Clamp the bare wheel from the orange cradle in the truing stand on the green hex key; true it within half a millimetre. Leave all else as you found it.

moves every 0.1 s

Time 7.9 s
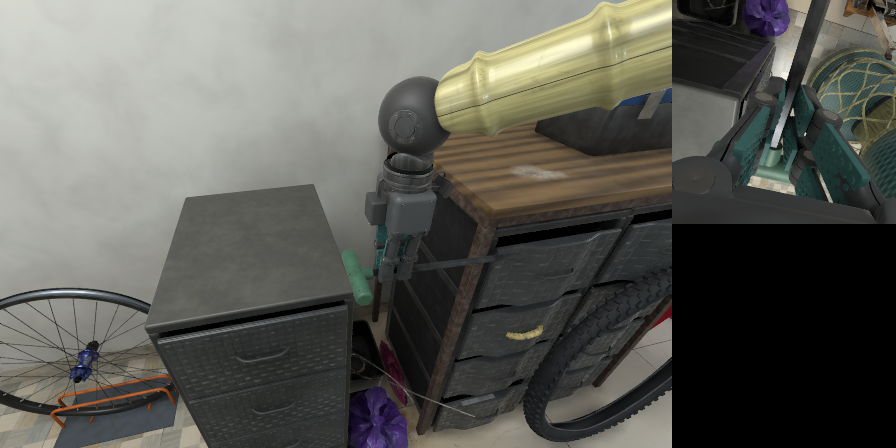C534 R524584342499600500520501402011e618481283 E508534

Re503500497
hold
hold
E502500
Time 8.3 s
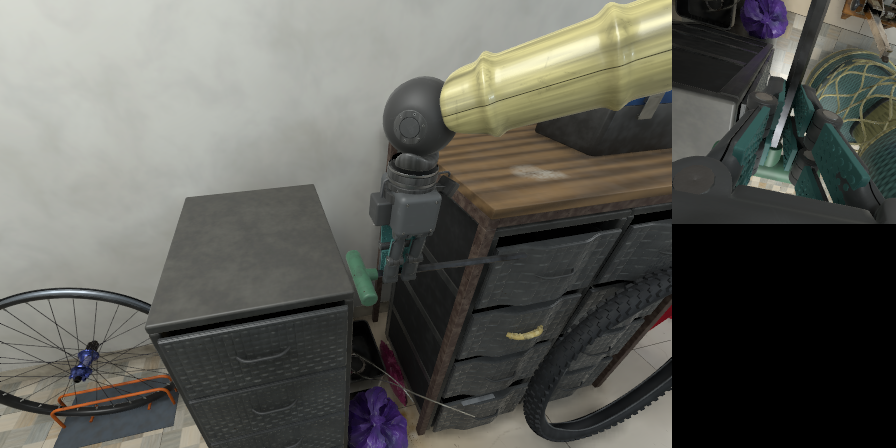C534 R524585342500600500520500402011e619482283 E508534

E515503
R499499500500500499500 E540508
E573515
E605522
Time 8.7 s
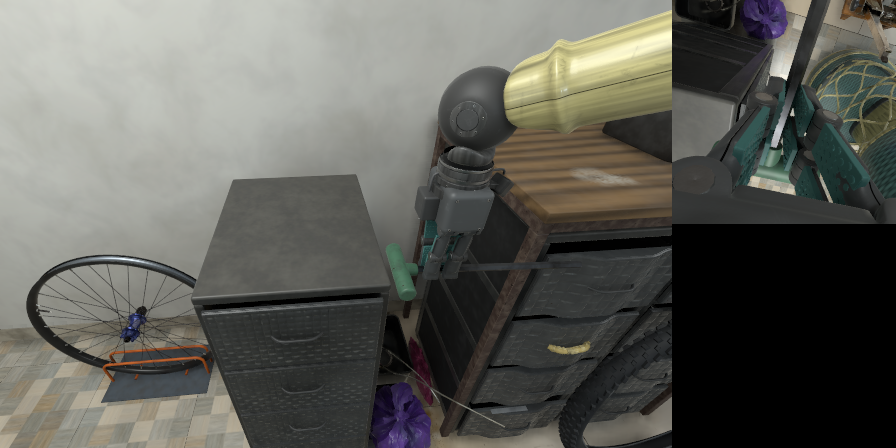C537 R545584336500600500501500400011e627481260 E519537

R500499500 E631527
E647531
E654532
E649531
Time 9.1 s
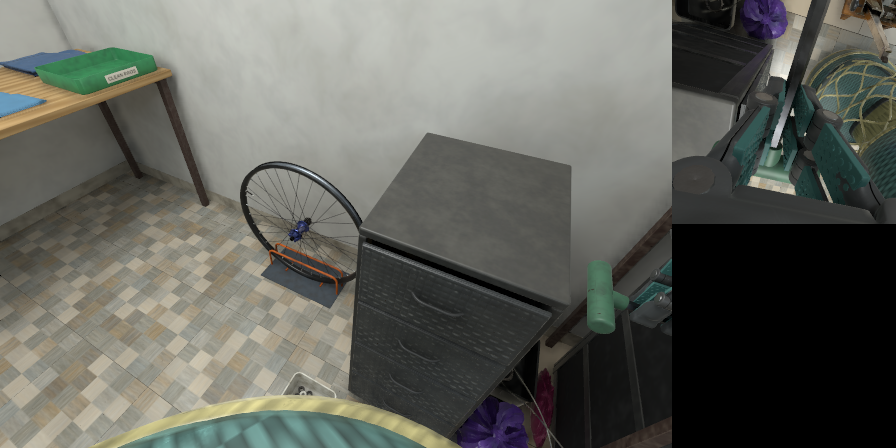C544 R600581291500600500443500418011e622478181 E555544

E634528
E609523
E577516
hold
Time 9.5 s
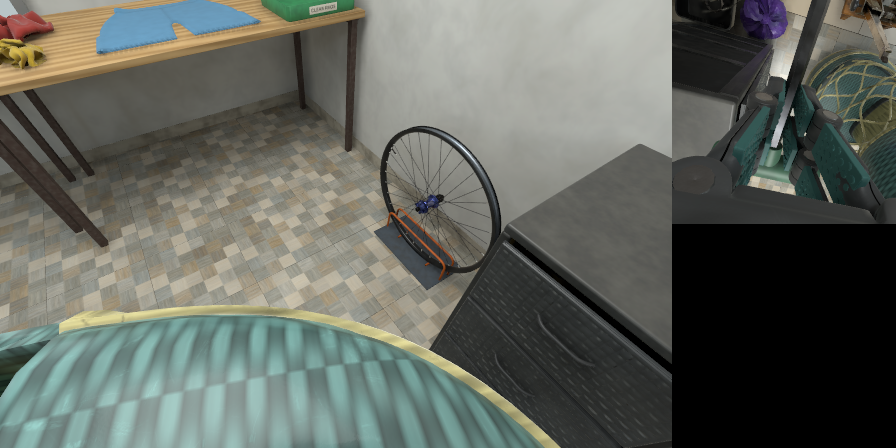C549 R617579245500600500414500449011e591476136 E579549

hold
hold
hold
hold
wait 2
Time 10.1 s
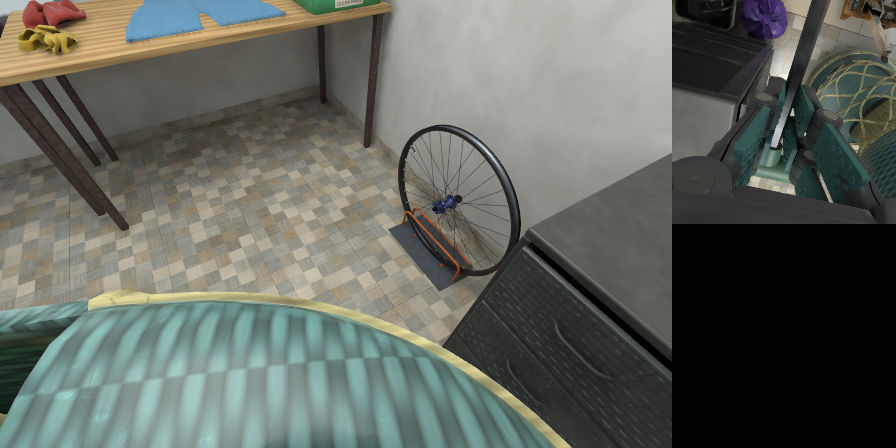C550 R617579237500600500411500455011e585476130 E583550

B498500500
B491500500
B479500500
B467500500
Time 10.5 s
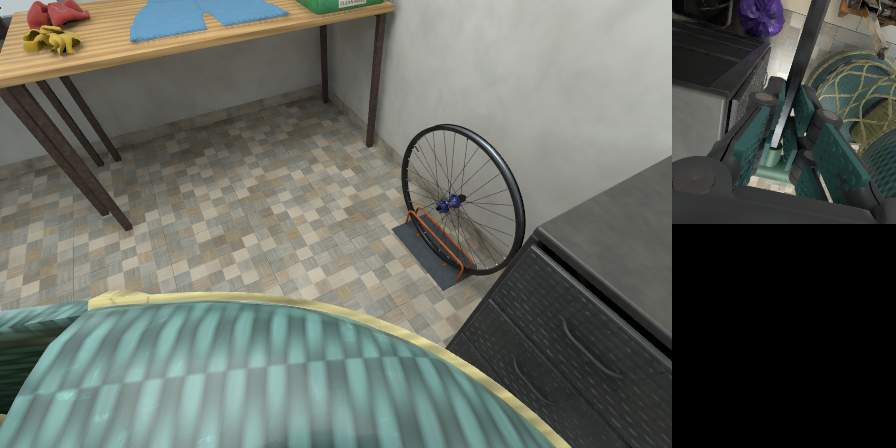C550 R617579237499600500411499455011e586476131 E583550

B456500499
B448500499
B441500499
B437500499
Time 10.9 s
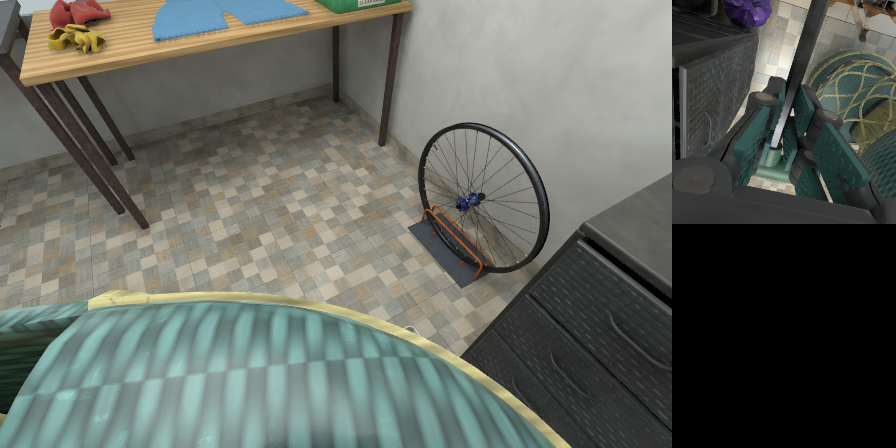C550 R617579237500600500411500455011e588476131 E583550

B434500499
B435500499
B440500499
B446500499
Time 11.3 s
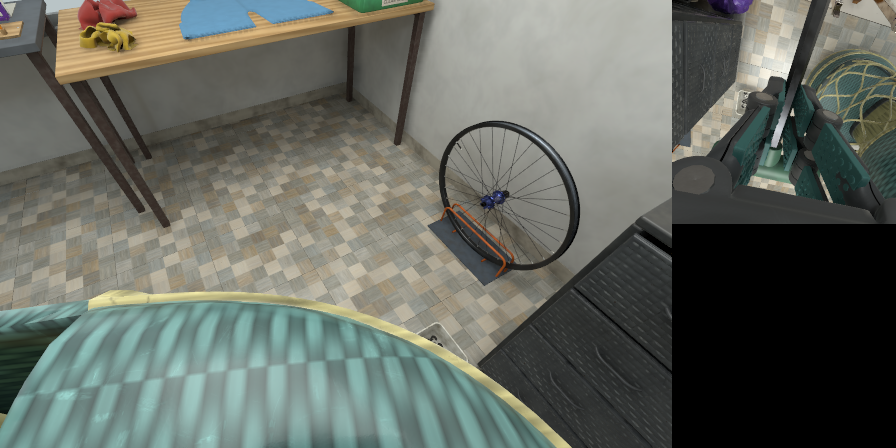C550 R617579237500600500411500455011e588476131 E583550

B454500500
B464500500
B476500500
B488500500
